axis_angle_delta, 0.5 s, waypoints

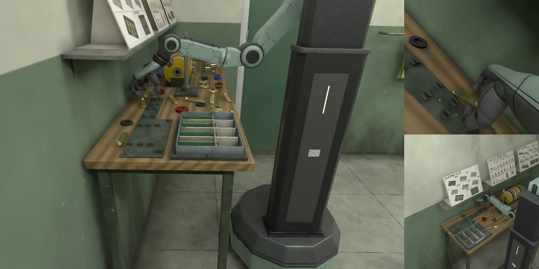R 27 723 34, 11 2 -99, -13 99 1, 25, tips 22 26 129, 22 86 130, 8 53 90, -14 48 80. Base. Camera -1164 485 407, 90 -2 -43, -1 -100 2

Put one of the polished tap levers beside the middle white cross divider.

position: 0.1 1.5 -1.7; rotation: 0.00 0.65 0.76 9.9; gripper: 2.4; thumb: 0.0 0.1 0.0; index: 0.0 0.0 0.0; middle: 0.0 0.0 0.0; ring: 0.0 0.0 0.0
base: 0.0 0.0 0.0
